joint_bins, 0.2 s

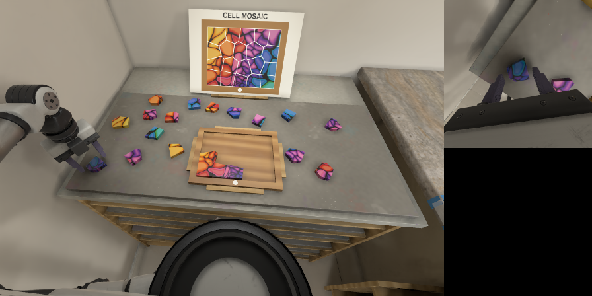R joints -106 98 92 100 83 87 -50, 533 424 52, 0 0 -100, 83 -56 0, 59. Torso joints 624. Base. Head 5 53. Camera 244 7 547, 60 5 -80, 9 -100 0

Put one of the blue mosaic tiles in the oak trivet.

128 126 131 129 131 126 128 137 128 128 128 128 128 128
